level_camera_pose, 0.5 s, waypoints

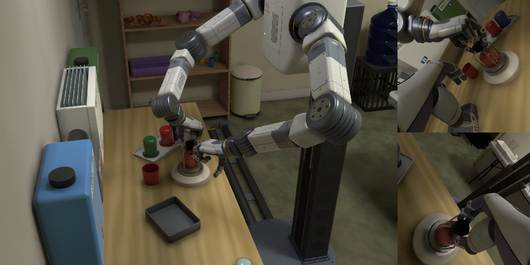R -49 850 1363, 0 100 0, 77 0 64, 25, tips 16 26 124, 24 66 125, 6 65 125, -10 43 56, -22 42 51. L 14 839 1206, -30 95 11, 67 29 -68, 67, tips 15 -6 124, 24 -88 125, 6 -87 126, -10 -40 66, -22 -39 60. Base. Camera 1754, -1 51 86, 100 2 0
R488712591500600500577500564025t500500500i500500500m500500500r500500500l500500500 L503710552470595511567529432067t500500500i500500500m500500500r500500500l500500500 B500500500

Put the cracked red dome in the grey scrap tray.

R488711591500600500577500563010t500511497i500496499m500492497 L504710551469595511567529432067
